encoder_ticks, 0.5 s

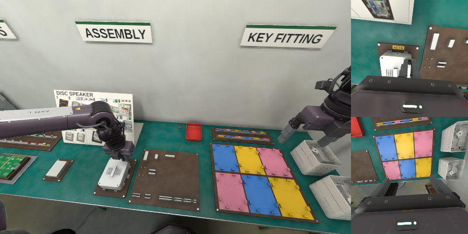R joints -11 132 16 114 -71 38 131, 413 -356 305, 0 0 -100, 0 -100 0, 110. L joints 102 61 -121 115 -69 -4 -37, 406 274 69, 0 0 -100, 1 -100 0, 8. Torso joints 741. Base. Camera 136 9 648, 70 8 -71, 11 -99 0
1926,3553,2227,3346,1238,2476,3535,110,3203,2738,673,3353,1269,2008,1625,8,741,0,0,2048

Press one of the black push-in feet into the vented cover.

1922,3555,2229,3343,1239,2477,3536,110,3177,2728,666,3335,1293,1994,1615,0,741,0,0,2048
